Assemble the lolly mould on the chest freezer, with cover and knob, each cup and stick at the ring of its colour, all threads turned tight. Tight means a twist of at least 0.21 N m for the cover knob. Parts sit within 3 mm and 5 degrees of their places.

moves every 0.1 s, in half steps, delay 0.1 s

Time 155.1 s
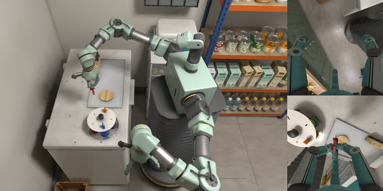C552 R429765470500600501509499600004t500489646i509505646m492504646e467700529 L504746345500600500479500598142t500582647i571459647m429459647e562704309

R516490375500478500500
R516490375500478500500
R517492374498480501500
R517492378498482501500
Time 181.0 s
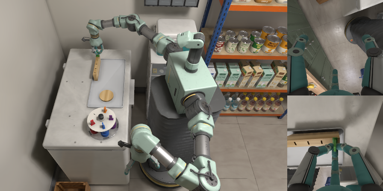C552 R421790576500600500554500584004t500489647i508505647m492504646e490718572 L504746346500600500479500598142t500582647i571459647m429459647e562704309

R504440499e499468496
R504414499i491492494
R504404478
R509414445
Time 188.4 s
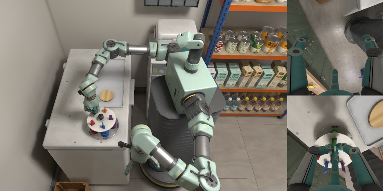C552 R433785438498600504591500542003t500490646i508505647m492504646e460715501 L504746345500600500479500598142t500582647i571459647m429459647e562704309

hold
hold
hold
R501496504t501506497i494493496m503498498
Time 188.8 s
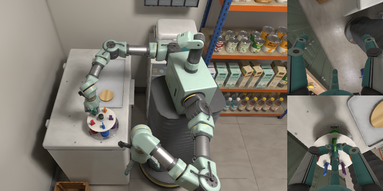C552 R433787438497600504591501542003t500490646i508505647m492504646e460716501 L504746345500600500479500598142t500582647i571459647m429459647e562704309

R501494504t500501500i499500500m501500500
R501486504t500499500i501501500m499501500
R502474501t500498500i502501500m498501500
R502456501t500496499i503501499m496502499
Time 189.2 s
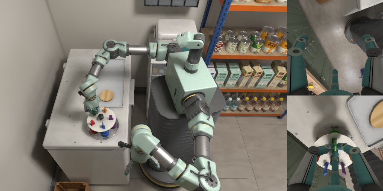C552 R433786439497600504591501542007t500488647i510507648m491505646e460716501 L504746345500600500479500598142t500582647i571459647m429459647e562704309

R504440501t500492499i508504499m493504500
R507420504t500488500i511506500m489506501
R514406511t500491500i509505500m491506501
R530400518
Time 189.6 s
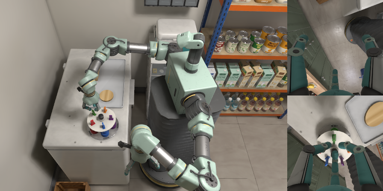C552 R433775439497600504591501542026t500478646i518511647m483509646e461710502 L504746345500600500479500598142t500582647i571459647m429459647e562704309

R546404528t500499500
R560420535i501500500
R563438538m499500500
R556458534
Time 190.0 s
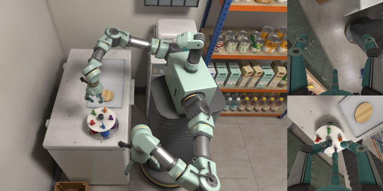C552 R441759443497600504591501542033t500475646i521512647m479512647e463698507 L504746345500600500479500598142t500582647i571459647m429459647e562704309

R545470526
R527482515
hold
R503496503
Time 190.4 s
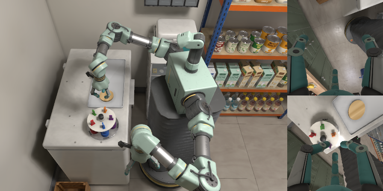C552 R448754447497600504591501542033t500475646i521512647m479512647e465694514 L504746345500600500479500598142t500582647i571459647m429459647e562704309

hold
hold
hold
hold
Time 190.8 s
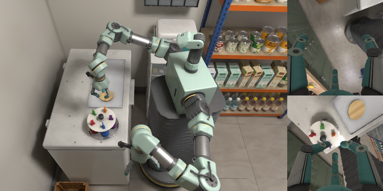C552 R448754447497600504591501542033t500475646i521512647m479512647e465694514 L504746345500600500479500598142t500582647i571459647m429459647e562704309

hold
hold
hold
hold
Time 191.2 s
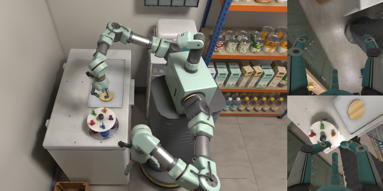C552 R448754447497600504591501542033t500475646i521512647m479512647e465694514 L504746345500600500479500598142t500582647i571459647m429459647e562704309

hold
hold
hold
hold
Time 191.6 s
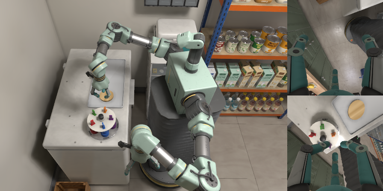C552 R448754447497600504591501542033t500475646i521512647m479512647e465694514 L504746345500600500479500598142t500582647i571459647m429459647e562704309

done
